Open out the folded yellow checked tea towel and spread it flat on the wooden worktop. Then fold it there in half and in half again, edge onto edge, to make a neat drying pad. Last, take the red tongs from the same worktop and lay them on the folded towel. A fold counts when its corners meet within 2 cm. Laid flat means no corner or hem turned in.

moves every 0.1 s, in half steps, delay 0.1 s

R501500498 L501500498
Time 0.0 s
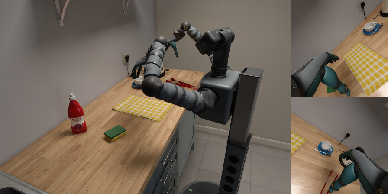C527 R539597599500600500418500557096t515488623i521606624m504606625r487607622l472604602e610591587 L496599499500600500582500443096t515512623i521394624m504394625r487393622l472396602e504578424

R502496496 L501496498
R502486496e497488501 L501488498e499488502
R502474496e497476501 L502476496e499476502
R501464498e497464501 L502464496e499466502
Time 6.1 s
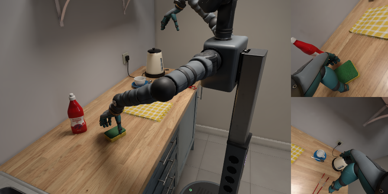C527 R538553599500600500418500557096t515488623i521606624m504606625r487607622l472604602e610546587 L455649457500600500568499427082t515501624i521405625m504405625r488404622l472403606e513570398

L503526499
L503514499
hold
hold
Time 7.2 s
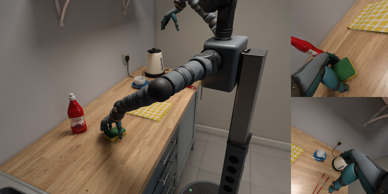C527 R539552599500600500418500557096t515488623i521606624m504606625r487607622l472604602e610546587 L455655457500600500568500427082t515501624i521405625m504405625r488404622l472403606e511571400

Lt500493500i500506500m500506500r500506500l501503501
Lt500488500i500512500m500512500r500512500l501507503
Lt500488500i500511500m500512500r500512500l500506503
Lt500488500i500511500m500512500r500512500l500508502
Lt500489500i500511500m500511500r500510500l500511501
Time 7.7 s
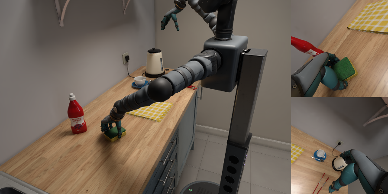C527 R538552599500600500418500557096t515488623i521606624m504606625r487607622l472604602e610546587 L455655457500600500568500427061t515491624i521416625m504416625r488416622l472409608e511571400

Lt500497500i500501500m500501500r500504500l500509500
Lt500492499i500503499m500501499r500504500l500508499
Lt500487499i500505499m500502499r500504500l500504499
Lr500504500
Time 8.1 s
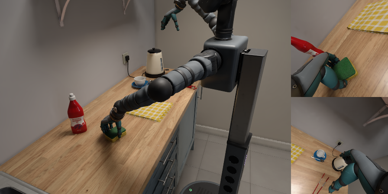C527 R539552599500600500418500557096t515488623i521606624m504606625r487607622l472604602e610546587 L455655457500600500568500427053t516488624i521420625m504420625r487422622l473421609e511571400

Lt500488499i500506500m500504500r500504500l500502500
Lt500489499i500506500m500505500r500505500l500503500
Li500506499
Lt499489498i500507499m500505499r500505499l500503500
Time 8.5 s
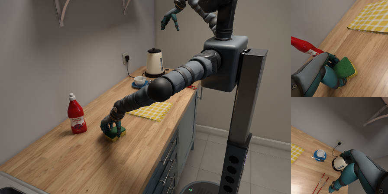C527 R539552599500600500418500557096t515488623i521606624m504606625r487607622l472604602e610546587 L455655457500600500568500427044t517482624i521424625m504423625r487425622l473425609e511571400

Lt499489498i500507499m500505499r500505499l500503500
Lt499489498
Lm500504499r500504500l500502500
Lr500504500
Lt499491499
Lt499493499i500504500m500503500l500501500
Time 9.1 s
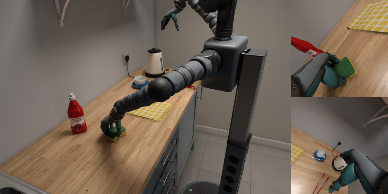C527 R539552599500600500418500557096t515488623i521606624m504606625r487607622l472604602e610546587 L455655457500600500568500427039t517480624i521426625m504426625r487428622l472428609e511571400

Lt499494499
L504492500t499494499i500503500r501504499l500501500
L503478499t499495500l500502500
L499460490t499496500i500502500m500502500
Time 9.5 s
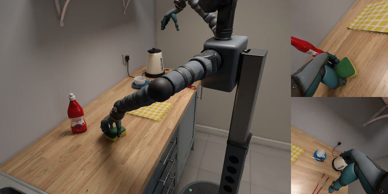C527 R538552599500600500418500557096t515488623i521606624m504606625r487607622l472604602e610546587 L455654457500600500568500427041t516482624i521426625m504426625r487429622l472429609e511570399

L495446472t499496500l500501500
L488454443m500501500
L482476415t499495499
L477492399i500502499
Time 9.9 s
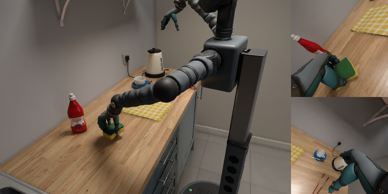C527 R539552599500600500418500557096t515488623i521606624m504606625r487607622l472604602e610546587 L452644448500600500568500427044t516485625i521425626m504426626r488429622l472430609e517569394

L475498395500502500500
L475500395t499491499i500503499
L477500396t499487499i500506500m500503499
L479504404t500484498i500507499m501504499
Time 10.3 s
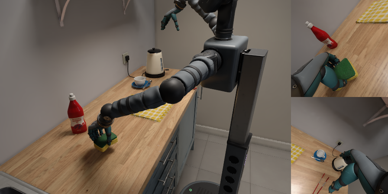C527 R538552599500600500418500557096t515488623i521606624m504606625r487607622l472604602e610546587 L447644428500600500568500427045t516486625i521425625m504426626r488429622l472430609e519568392

L481510417t500484498i500507499
L487522440t499488498i500505499
L492538468t499492499i500503500l500501500
L498542487t499494499m500502500r500504500
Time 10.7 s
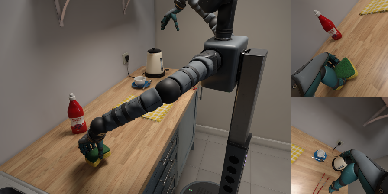C527 R538552599500600500418500557096t515488623i521606624m504606625r487607622l472604602e610546587 L443647410500600500568500427038t517481624i521427625m504427625r488429622l472430609e515570395

L502534496t499495500i500502500
L503520499t499496500m500501500
L504508500
Lt499494499
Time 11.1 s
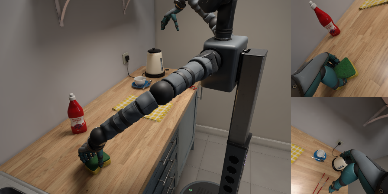C527 R538553599500600500418500557096t515488623i521606624m504606625r487607622l472604602e610546587 L442655408500600500568500427042t517484625i521426626m504427626r487430622l472431609e512573399

Lt498494499
Li500502499
Lt499496500i500499500m500499500r500501500l500498500
Lt499504500i500492500m500491500r500490500l500492501
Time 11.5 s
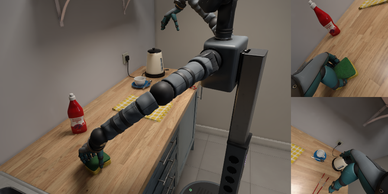C527 R538552599500600500418500557096t515488623i521606624m504606625r487607622l472604602e610546587 L442655408500600500568500427044t516485625i521426626m504427626r487430622l472431609e512574399

Lt499512500i500484501m500483500r500482500l499478499
Lt499514499i500483499m500482499r500478499l499477497
Lt499512499i500487499m500487499r501482498l501484497
Lt499506499i500495499m500494499r500491499
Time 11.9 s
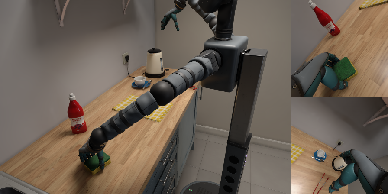C527 R538552599500600500418500557096t515488623i521606624m504606625r487607622l472604602e610546587 L442655408500600500568500427074t515498625i521409626m504409626r487410622l471408608e512574399

Lt500501500r500498500
hold
hold
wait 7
L502492501
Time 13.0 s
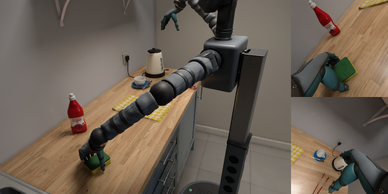C527 R538552599500600500418500557096t515488623i521606624m504606625r487607622l472604602e610546587 L442655408500600500568500427080t515501624i521406625m504405625r487405622l473406608e512574399

L502480501
L504458502
L508432502
L518424521502502501500
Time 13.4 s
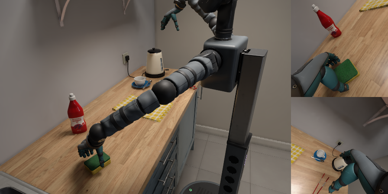C527 R538552599500600500418500557096t515488623i521606624m504606625r487607622l472604602e610546587 L442649408500600500568500427080t515501624i521406625m504405625r487405622l473406608e513572397

L532432549502504501500
L545446572500504500500
L551458582500506500500
L554468589500506500500
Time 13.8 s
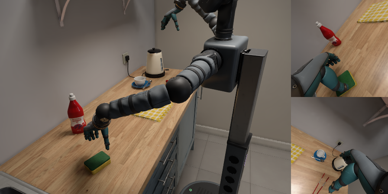C527 R539552599500600500418500557096t515488623i521606624m504606625r487607622l472604602e610546587 L449635420499600500566500425080t515501624i521406625m504405625r487405622l473406608e524566389

L554470589500506500500e517480493
L554470589501506498500
L556472590501506498500
L554472586503506499500
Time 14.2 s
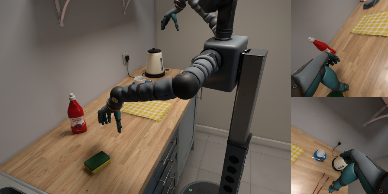C527 R538552599500600500418500557096t515488623i521606624m504606625r487607622l472604602e610546587 L460628439500600500562500422080t515501624i521406625m504405625r487405622l473406608e528562387

L549474577501506498500
L539478562500504500500
L525484541
L515492522501502498500
